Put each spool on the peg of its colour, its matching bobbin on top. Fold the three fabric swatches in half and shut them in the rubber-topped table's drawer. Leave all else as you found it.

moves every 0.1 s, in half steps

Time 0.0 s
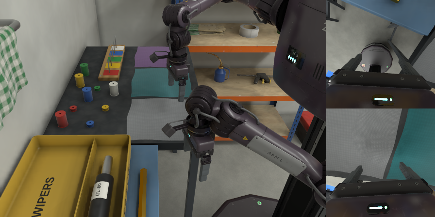C536 R512642476500600500471500596110e561556527 L523649390500600500471500596110e599625352

R502498499 L502498499
R502492499 L502494499
R503478498e499482498 L502480499e498482501
R503464498e499464498 L503464498e498464501
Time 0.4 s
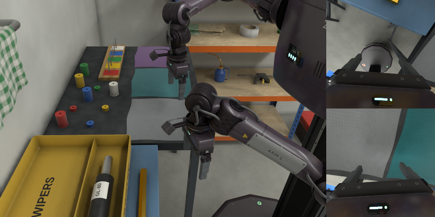C536 R512639476500600500471500596110e561555527 L522646390500600500471500596110e599624352

R503456500e497454500 L504454499e498456501
R503458500e497456500 L504458499e498458501
R503466498e497460500 L502468499e498462501
R502482499e497474500 L502484499e500478500
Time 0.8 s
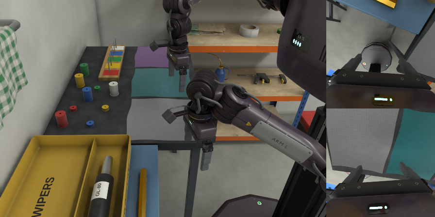C536 R512631476500600500471500596110e561546527 L523638390500600500471500596110e599615352

hold
hold
hold
R503496498
hold
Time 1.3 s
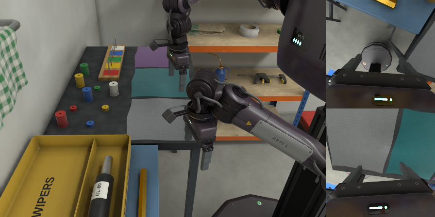C536 R512631476500600500471500596110e561545527 L523638390500600500471500596110e599614352

L502498499
Le504500515
hold
L504494476498500507500e517502499
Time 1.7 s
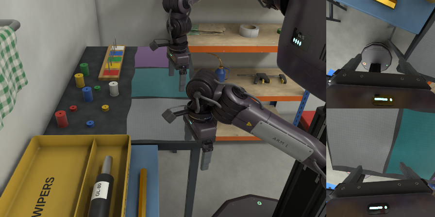C536 R512631476500600500471500596110e561545527 L523638389500600499472500596110e600614354

L504488433495500519500
L504486405493500526500
L507482395492500529500
L505482397492500529500
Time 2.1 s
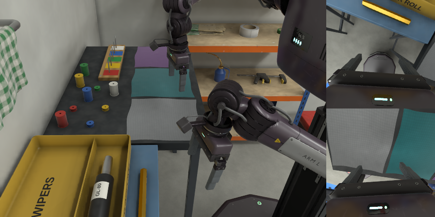C536 R512631476500600500471500596110e561545527 L523634369480598494472500596110e610615343

L505482399491500527500
L505482399491500527500
L504480398491500527500
L505480399491500527500
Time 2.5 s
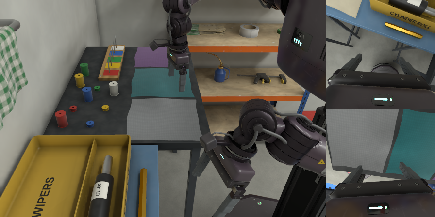C536 R512631476500600500471500596110e561545527 L524630347460591488472500596110e625613331

L505480399492500529500
L505480399492500529500
L505478399492498529500
L504478398491498530500e529498617
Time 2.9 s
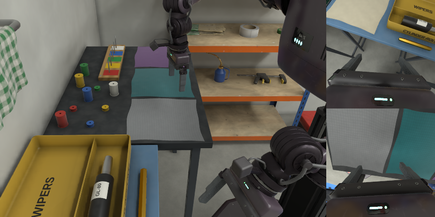C536 R512631476500600500471500596110e561545527 L525626325441579483472499596110e641610341

L504478395489498529500e484502638
L508486420493500521500e462502604
L508496461497500510500e478500543
Le498500504
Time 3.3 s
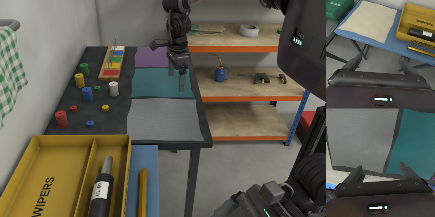C536 R512631476500600500471500596110e561544527 L525624312432571480472500596110e636610363

hold
hold
hold
hold
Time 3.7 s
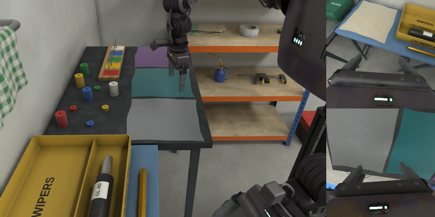C536 R512631476500600500471500596110e561545527 L525623312432571480472500596110e637610363

L503498498
hold
hold
hold
R502498499
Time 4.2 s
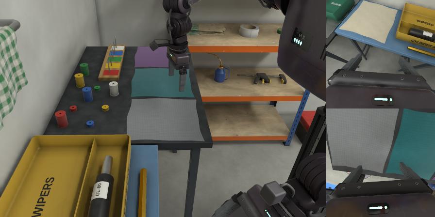C536 R512631476500600500471500596110e561545527 L526623312432571480472500596110e636610363

R496500498498498504500
R485504494496496511500
R474506493494496518500
R461508490491494525500e531530504
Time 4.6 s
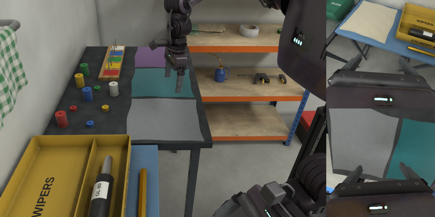C536 R507633475491600496469501595110e564546528 L525623312432571480472500596110e636610363

R449506487492494532500e538542503
R441504483491494537500e543550499
R433500479492496542500e548558496
R428496480495500545500e549570487
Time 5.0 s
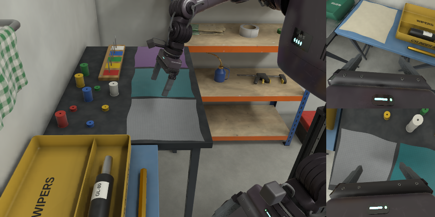C536 R493634471463592489465497594110e573557528 L525623312432571480472500596110e636611363

R426488480499504547500e548578480
R428484480502508544500e545588470
R434478478504514540500e539594459
R445478475504518535500e532598447
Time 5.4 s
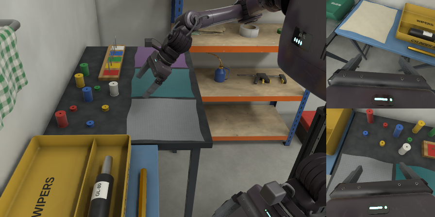C536 R478630467436577495475486596110e582575522 L526623312432571480472500596110e636610363

R457478468505520526500e522596437
R471480459505522516500e510592429
R482484448501520507500e501586420
R492484438496516501500e493576417
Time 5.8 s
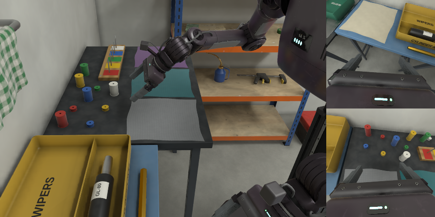C536 R471627457429570506492483598110e584596506 L526623311432571480472500596110e636611363

R499484427493512495500e483564417
R507484418490508490500e476554417
R512482415487502487500e473544420
R516480416489496486500
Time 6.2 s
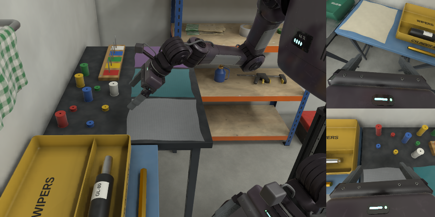C536 R473623439436577503495491599110e580608487 L526623311432571480472500596110e636611363

R518482422489494486500
R518484430489494489500e481518444
R517484444491494492500e483510462
R514488463493494495500e487506474
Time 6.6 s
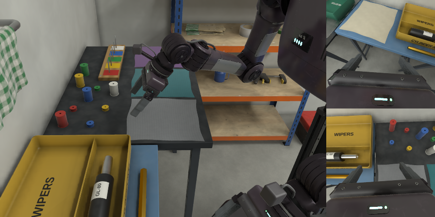C536 R476620425442582495489499599110e576613475 L526623311432571480472500596110e636611363

R508492484e493502485
R503498495e497500492
R500498500500500500500e499500496
Re499500496
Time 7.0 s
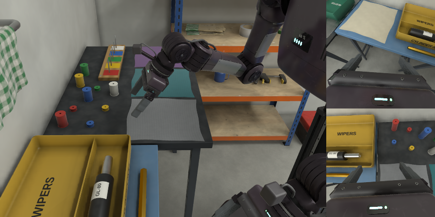C536 R476620423443582493488500599110e575613473 L526623311432571480472500596110e636611363

hold
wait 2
R504498502
hold
hold
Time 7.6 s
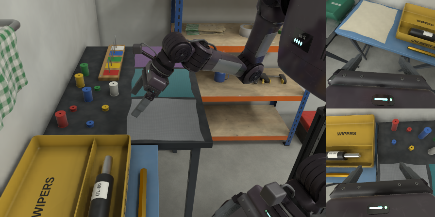C536 R477619424443582493488500599110e576613473 L526623311432571480472500596110e637610363

hold
B500498500
B498491500
B494481500
B491469500
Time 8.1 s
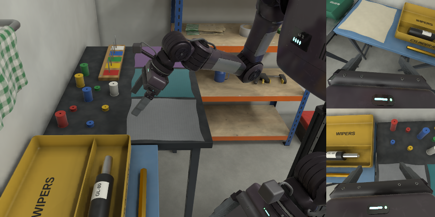C536 R476619426443582494488499599110e575613477 L525624314432571481472499596110e636610367

B489459500
B486450500
B484445500
B484441500
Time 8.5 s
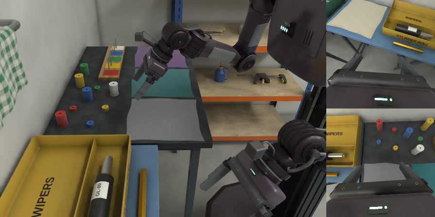C536 R476620449443582494489500599110e575613499 L525623337432571480472500596110e636610389

B484440500
B484441499
B484444499
B486449500
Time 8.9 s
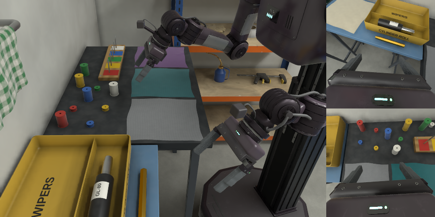C536 R476620477443582493489500599110e575613526 L524623365432571480472500596110e635610416

B488456500
B491465500
B493475500
B496486500
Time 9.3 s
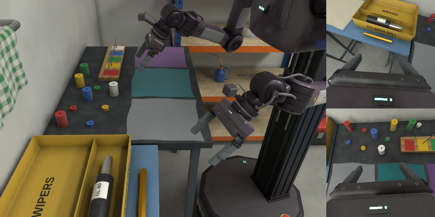C536 R475620494443582493489500599110e574613543 L524623382432571480472500596110e635611433

B500493502
B506489510
B513476520
L498498507 B519462530
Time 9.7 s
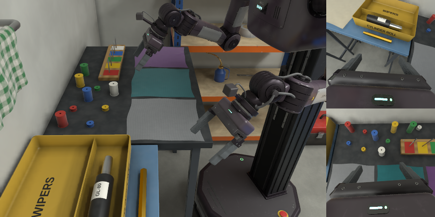C536 R472619493443582492486499599110e568613547 L524624382432571479469499595110e632611438

B523453536
B525450538
B524453536
B520461531
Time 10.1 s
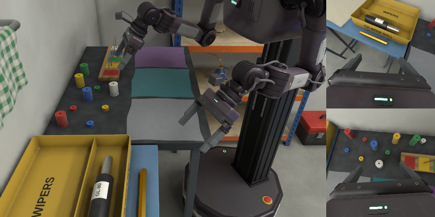C536 R453620496445582485475500597110e544613558 L517623392436571471459500591110e620610457

B514472523
B507486512
hold
hold
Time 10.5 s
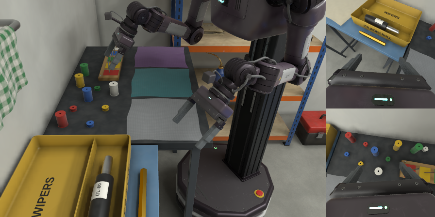C536 R446620495445582483470500596110e534613562 L515623394437571468454500589110e615610465

hold
hold
hold
hold
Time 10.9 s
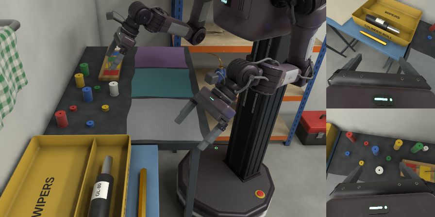C536 R447620494445582483470500596110e535613561 L516623393437571468455500589110e615610464

hold
hold
hold
R503504500500500500460
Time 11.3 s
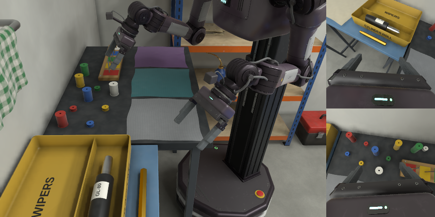C536 R447619494445582483470500596110e535613561 L516623393437571468455500589110e615610464

R506534495500502500460
R509566488500506500460
R512580486500508500500
R510580487498506501460
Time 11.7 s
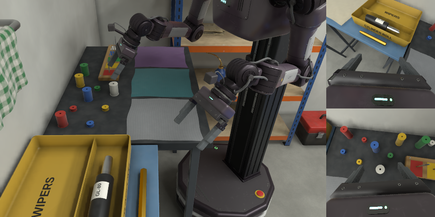C536 R448632492445582486474500597093e533611568 L516623393437571468455500589110e615610464

R501584492498502501465
R493582498500500500500
R494558499
R498532501
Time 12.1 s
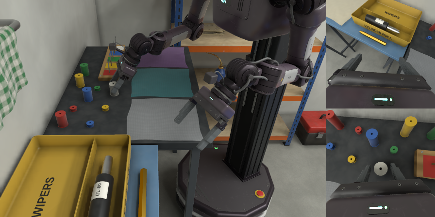C536 R447648491444582486475500597058e534611569 L515623393437571468455500589110e615610464

R501512502
R503502500
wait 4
R501498502500500500497
hold
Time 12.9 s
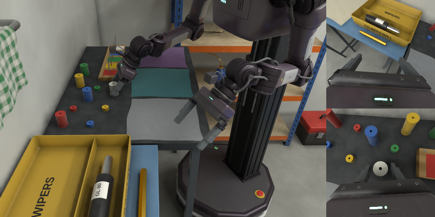C536 R447650491444582486475500597058e535611569 L516623393437571468455500589110e615610464

hold
hold
R502498499
R502498499500500500497
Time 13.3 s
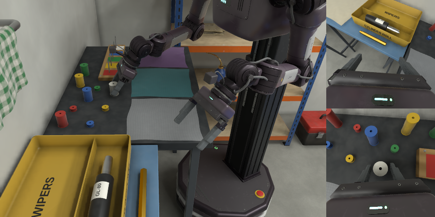C536 R447650491444582486475500597052e535611569 L516623393437571468455500589110e615610464

hold
R503498500500500500497
hold
R501498502500500500497
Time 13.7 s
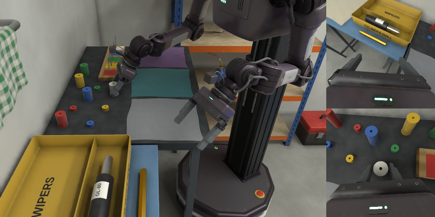C536 R447650491445582486475500597046e535611569 L516623393437571468455500589110e615610464

R501500502
R503500500500500500497
hold
R501498502500500500497
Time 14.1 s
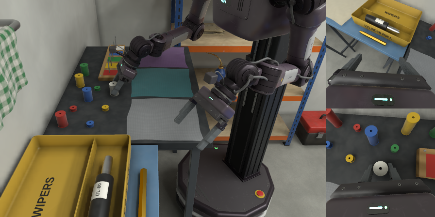C536 R447650491445582486475500597040e535611569 L516623393437571468455500589110e615610464

hold
R502498499498500501497
R502498499
R503498500500500500497
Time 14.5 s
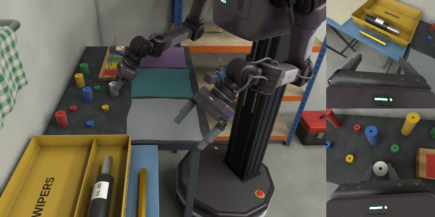C536 R447650491444582486475500597034e535611569 L516623393437571468455500589110e615610464

hold
R500498500500500500497
hold
R503498500500500500497
R503498500
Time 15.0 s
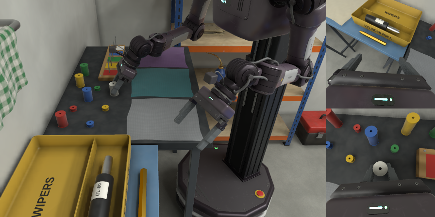C536 R447650491445582486475500597034e535611568 L516623393437571468455500589110e615610464

hold
hold
Re502502493
R502498499500500500497e517508479
R503500500e528514465
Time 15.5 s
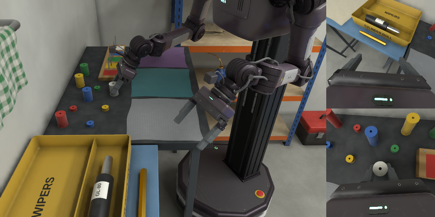C536 R447650491445582486475500597034e537612566 L515623393437571468455500589110e615610464

Re532514460
Re531512455
Re530510451
Re529508449
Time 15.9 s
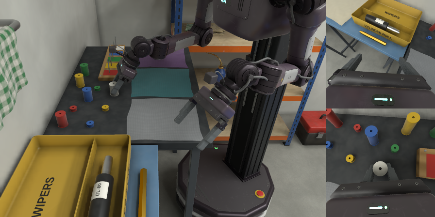C536 R447650491445582486475500597034e544615557 L516623393437571468455500589110e615610464

Re531506445
Re533504441
Re532500437
Re531496432
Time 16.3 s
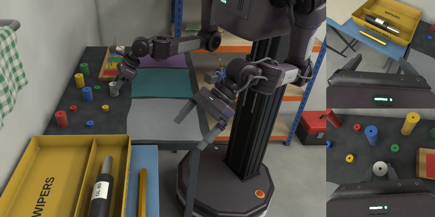C536 R447650491445582486475500597034e552615544 L516623393437571468455500589110e615610464

R502488503e520496451
R503452508
R504424518501502502500
R501428540501506502500
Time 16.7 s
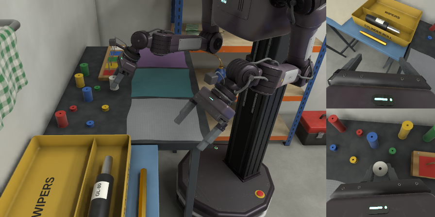C536 R448641493444582486476500597034e549615542 L516623393437571468455500589110e615610464

R497442558500508500500
R494448563499508498500
R495452568500508500500e453492557
R493468579500510500500e495496527
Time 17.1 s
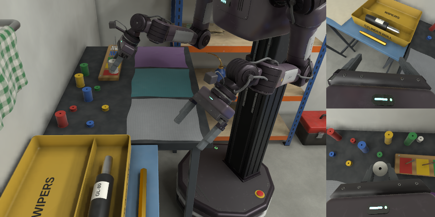C536 R447630506443582489482500598034e539615555 L515623393437571468455500589110e615610464

R492484587500508500500e538504490
R495490591500508500500e552506466
R496490592501508502500
R495490593501508502500
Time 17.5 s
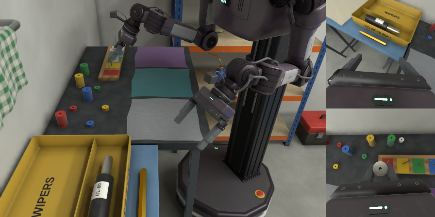C536 R445627526443582493488500599034e549615548 L516623393437571468455500589110e615610464

R492490593500508500500
R493490592500508500500
R493490592503508500500
R493490592503508500500
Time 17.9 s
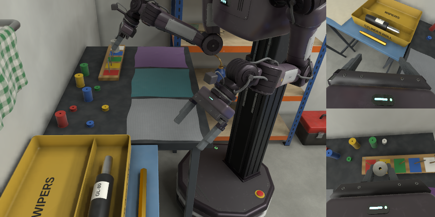C536 R443625546443582496493500600034e551615535 L515623393437571468455500589110e615610464

R493490592500510500500e455498472
R495490591500510500500e448498482
R494492589500508500500e448498492
R491496589500508500500e445496495
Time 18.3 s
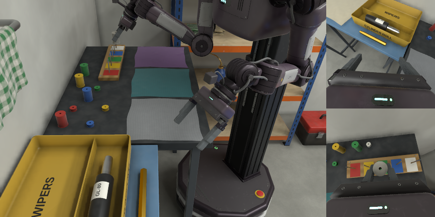C536 R441623566443582499499500600034e540614530 L515623393437571468455500589110e615610464

R487500587501510502500e442494497
R486500585501510502500e441490503
R486502582502510499500e445490508
R486502582502510499500e446488512
